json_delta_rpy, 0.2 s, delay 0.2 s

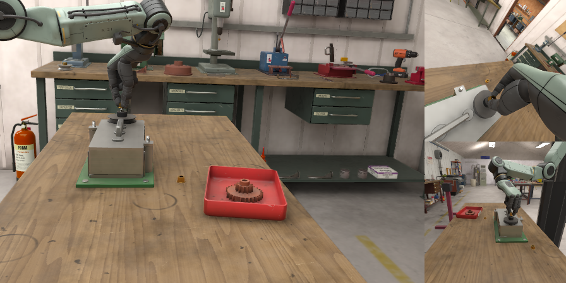R 478 -345 146, 0 0 -100, 62 78 0, 2, tips 20 42 149, 21 72 150, 8 54 76, -13 52 67. Base. Camera -639 -775 364, 95 15 -26, 17 -98 6

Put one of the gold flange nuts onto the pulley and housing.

{"arm": {"position": {"x": 0.1, "y": 0.2, "z": -2.4}, "rotation": {"roll": 0.0, "pitch": 0.0, "yaw": -1.8}, "grip": 0.00}}
